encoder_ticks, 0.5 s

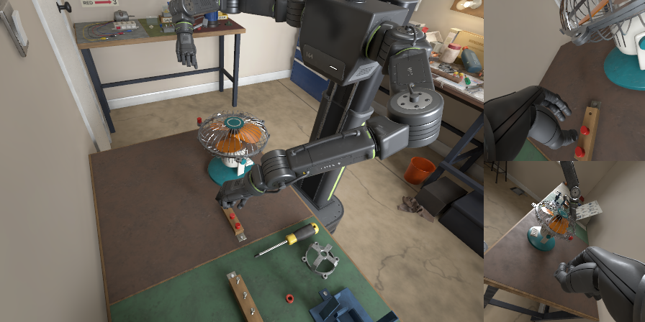R joints 82 68 -79 99 112 -66 -44, 500 -270 244, 0 0 -100, 35 94 0, 0, tips 29 55 85, 17 35 54, 5 33 54, -8 31 50, -18 32 46. L joints 83 46 -109 75 110 -30 -29, 610 230 81, 1 0 -100, -71 70 -1, 23, tips 13 -22 104, 20 -57 105, 5 -57 105, -9 -34 55, -18 -33 50. Torso joints 738. Base. Camera 848 593 651, -42 -60 -68, -85 53 6
2980,2827,1148,3174,3325,1301,1544,0,29,55,85,17,35,54,5,33,54,-8,31,50,-18,32,46,2989,2570,809,2896,3301,1706,1720,23,13,-22,104,20,-57,105,5,-57,105,-9,-34,55,-18,-33,50,738,0,0,2048

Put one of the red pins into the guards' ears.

2980,2826,1148,3174,3326,1300,1544,0,29,55,85,17,36,54,5,33,54,-8,31,50,-18,32,46,2984,2566,811,2892,3300,1708,1721,22,13,-22,104,20,-56,105,5,-57,105,-9,-34,55,-18,-33,50,738,0,0,2048
